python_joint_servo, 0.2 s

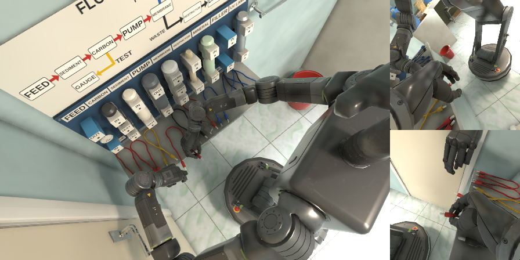R joints 49 3 -67 62 -95 63 153, 390 134 6, -43 10 -90, 23 97 0, 7, tips 15 35 124, 24 57 126, 6 56 125, -10 40 59, -22 40 53. L joints 37 55 -43 92 -81 91 90, 368 285 65, 0 0 -100, 42 91 0, 21, tips 15 -29 124, 24 -65 125, 6 -65 125, -10 -40 66, -21 -39 60. Torso joints 378. Base. Camera 151 279 972, 31 -23 -92, -79 -61 -11
right.servo_j([0.861, 0.048, -1.166, 1.075, -1.655, 1.100, 2.663])
right.gripper.move(0.007)
right.move_thumb(0.015, 0.035, 0.124)
right.move_index(0.024, 0.057, 0.126)
right.move_middle(0.006, 0.056, 0.125)
right.move_ring(-0.010, 0.040, 0.059)
right.move_little(-0.022, 0.040, 0.053)
left.servo_j([0.644, 0.952, -0.748, 1.601, -1.406, 1.581, 1.571])
left.gripper.move(0.021)
left.move_thumb(0.015, -0.029, 0.124)
left.move_index(0.024, -0.065, 0.125)
left.move_middle(0.006, -0.065, 0.125)
left.move_ring(-0.010, -0.040, 0.066)
left.move_little(-0.021, -0.039, 0.060)
torso.move(0.378)
base.move(0.000, 0.000, 0.000)

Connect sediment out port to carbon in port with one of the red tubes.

right.servo_j([0.865, 0.050, -1.165, 1.081, -1.654, 1.103, 2.669])
right.gripper.move(0.000)
right.move_thumb(0.016, 0.046, 0.121)
right.move_index(0.023, 0.050, 0.124)
right.move_middle(0.006, 0.051, 0.123)
right.move_ring(-0.010, 0.041, 0.057)
right.move_little(-0.021, 0.041, 0.052)
left.move_index(0.023, -0.065, 0.126)
left.move_ring(-0.010, -0.040, 0.067)
